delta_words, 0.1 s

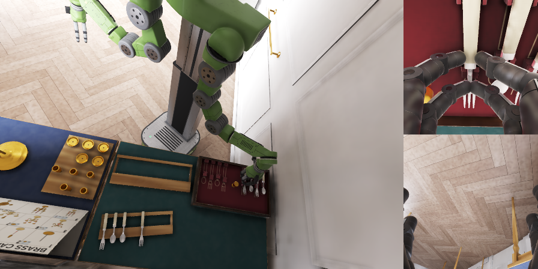R -512 839 992, -28 95 13, 33 23 -91, 126, tips 18 -74 147, 18 74 147, -18 74 147, -18 -74 147. L 494 1019 227, -4 97 -24, 99 1 -14, 8, tips 18 11 146, 18 -13 146, -18 -5 145, -18 6 145. Base. Camera 1100, 20 88 43, 97 -22 0

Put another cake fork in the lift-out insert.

R right 0 tipaway 0 L down 3 away 1 tipaway 0 close 8t500489495i500517493m500513493r500486493 B500500500
